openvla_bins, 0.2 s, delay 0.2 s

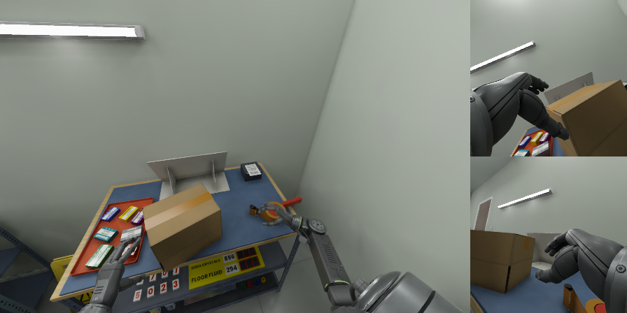R 118 258 677, -89 34 30, -31 -94 14, 38, tips 13 14 105, 18 64 106, 4 65 106, -11 65 102, -23 67 92. L -268 286 449, 18 7 98, 22 97 -11, 81, tips 13 10 103, 18 -88 105, 3 -90 105, -11 -90 102, -24 -88 86. Base. Head -27 33. Camera 1593, 0 -84 -55

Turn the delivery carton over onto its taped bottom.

129 128 125 129 128 128 120 128 128 128 128 128 128 128 128 128 128 128 128 128 128 128 129 129 125 129 128 128 255 128 128 128 128 128 128 128 128 128 128 128 128 128 128 128 145 126 132 128 128
